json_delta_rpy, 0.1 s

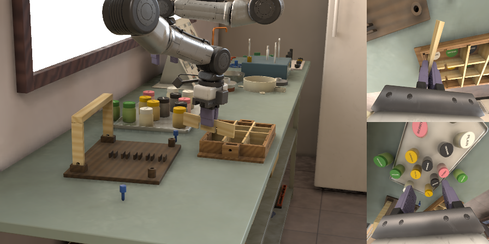R 280 -160 199, 0 0 -100, -47 -88 0, 59. L -31 95 95, 4 0 -100, -10 -100 0, 5. Base. Camera -807 1523 539, 50 -83 -27, -85 -52 2

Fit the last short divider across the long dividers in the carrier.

{"left": {"position": {"x": -9.4, "y": -11.3, "z": 1.7}, "rotation": {"roll": 0.1, "pitch": -0.2, "yaw": 4.0}, "grip": 0.00}}
